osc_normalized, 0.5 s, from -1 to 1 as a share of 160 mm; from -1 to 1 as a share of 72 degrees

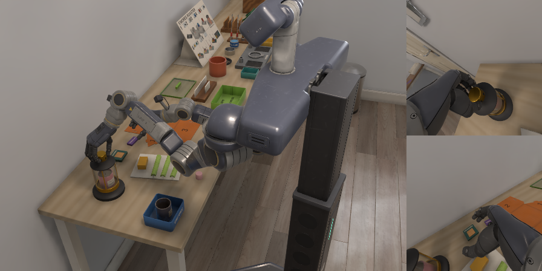R 639 -44 954, 44 66 -61, 83 -56 0, 73, tips 14 3 124, 24 90 126, 6 91 126, -10 40 66, -21 39 60. L 632 161 976, 0 0 -100, -55 -84 0, 31, tips 14 -26 124, 22 -72 126, 4 -71 126, -12 -63 122, -28 -65 109. Base. Camera -313 935 1882, 44 -68 -59, -85 -52 -4

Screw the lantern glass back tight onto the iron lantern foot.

[0.000, 0.002, 0.000, 0.000, 0.000, 0.000, -0.52, 0.000, 0.000, 0.000, 0.000, 0.000, 0.000, 0.000, 0.000, 0.000, 0.000, 0.000, 0.000, 0.000, 0.000, 0.000, -0.002, -0.001, -0.004, -0.003, 0.002, -0.823, 0.61, -0.028, 0.224, 0.100, 0.012, -0.165, 0.054, -0.005, -0.097, 0.034, 0.000, 0.000, 0.000, 0.000, 0.000, 0.000, 0.000, 0.000, 0.000]
